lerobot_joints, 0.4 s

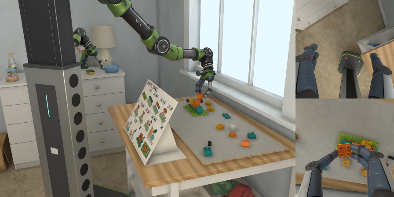R joints 33 38 44 -37 -97 -96, 491 -553 132, -23 21 -95, 54 84 5, 25, tips 0 -22 144, 12 21 146, -12 21 146. L joints 8 -2 122 37 -104 103, 475 220 256, 19 10 -98, 19 -98 -6, 126, tips 0 75 145, 12 -74 147, -12 -74 147. Torso joints 731. Base. Camera -1102 -1009 634, 85 44 -30, 45 -89 -4
{"right_j1.pos": 32.5, "right_j2.pos": 37.5, "right_j3.pos": 43.7, "right_j4.pos": -37.4, "right_j5.pos": -96.6, "right_j6.pos": -96.0, "right_grip.pos": 20, "right_thumb_x.pos": 0.0, "right_thumb_y.pos": -21.7, "right_thumb_z.pos": 144.1, "right_index_x.pos": 11.5, "right_index_y.pos": 20.6, "right_index_z.pos": 145.9, "right_middle_x.pos": -11.5, "right_middle_y.pos": 20.6, "right_middle_z.pos": 145.7, "left_j1.pos": 8.1, "left_j2.pos": -1.7, "left_j3.pos": 122.3, "left_j4.pos": 37.3, "left_j5.pos": -103.9, "left_j6.pos": 102.9, "left_grip.pos": 100, "left_thumb_x.pos": 0.0, "left_thumb_y.pos": 75.1, "left_thumb_z.pos": 145.4, "left_index_x.pos": 11.5, "left_index_y.pos": -74.1, "left_index_z.pos": 146.5, "left_middle_x.pos": -11.5, "left_middle_y.pos": -74.1, "left_middle_z.pos": 146.5, "t1.pos": 731.3, "forward.pos": 0.0, "left.pos": 0.0, "turn_left.pos": 0.0}

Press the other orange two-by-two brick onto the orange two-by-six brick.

{"right_j1.pos": 19.8, "right_j2.pos": 28.1, "right_j3.pos": 57.7, "right_j4.pos": -39.7, "right_j5.pos": -73.8, "right_j6.pos": -130.7, "right_grip.pos": 8, "right_thumb_x.pos": 0.0, "right_thumb_y.pos": 1.6, "right_thumb_z.pos": 134.9, "right_index_x.pos": 11.5, "right_index_y.pos": -1.0, "right_index_z.pos": 137.1, "right_middle_x.pos": -11.5, "right_middle_y.pos": -2.0, "right_middle_z.pos": 136.0, "left_j1.pos": 8.2, "left_j2.pos": -1.8, "left_j3.pos": 122.4, "left_j4.pos": 37.4, "left_j5.pos": -104.0, "left_j6.pos": 102.9, "left_grip.pos": 100, "left_thumb_x.pos": 0.0, "left_thumb_y.pos": 75.2, "left_thumb_z.pos": 145.4, "left_index_x.pos": 11.5, "left_index_y.pos": -74.1, "left_index_z.pos": 146.5, "left_middle_x.pos": -11.5, "left_middle_y.pos": -74.1, "left_middle_z.pos": 146.5, "t1.pos": 731.3, "forward.pos": 0.0, "left.pos": 0.0, "turn_left.pos": 0.0}
